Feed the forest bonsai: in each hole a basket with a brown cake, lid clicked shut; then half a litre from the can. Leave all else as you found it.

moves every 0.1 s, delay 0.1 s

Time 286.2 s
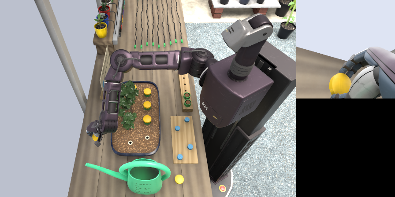C553 R436734377499600500408499540034t513514605i520560605m505562605r492535548l482534543e471650421

R527449503500469500500r500501499e511471546
R527453503501469500500e514482551
R527455504501469500500e517490551
R528458504500469499500e520494549
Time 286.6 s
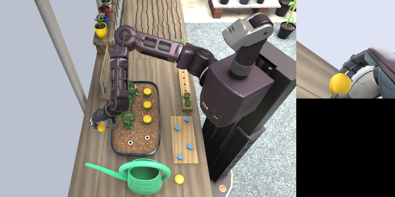C553 R446714379499600500400499498034t513514604i520560605m504562605r492536547l482535543e476640441

R528461504500470499500e521502546
R529463504500470500500e523503544
R529466504500469500500e523508540
R529469504500469499500e523507536
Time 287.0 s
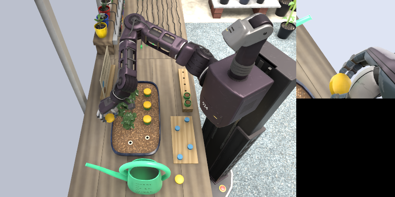C553 R457699381499600499410499457034t513514604i520560605m504562605r492536547l482535543e484641458

R528473505501469499500
R528477506501469499500
R528481506500469500500
R527486507500469499500
